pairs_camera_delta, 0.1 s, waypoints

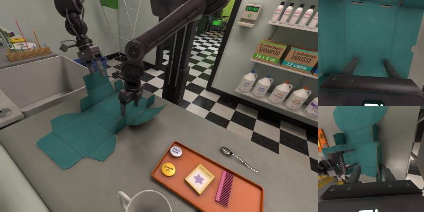R -281 -144 698, 29 88 39, -79 -1 61, 60. L -138 9 711, -21 72 66, 54 -48 69, 80. Base. Camera 475, 9 -78 -62

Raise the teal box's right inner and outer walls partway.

R: position x=+20 y=+12 z=-10 rotation rx=+1.0 ry=-0.9 rz=+1.3 grip=-1 | L: position x=+0 y=+11 z=+9 rotation rx=+0.4 ry=-0.3 rz=+0.3 grip=+1 | base forward=+0 left=+0 turn_left=+0.0
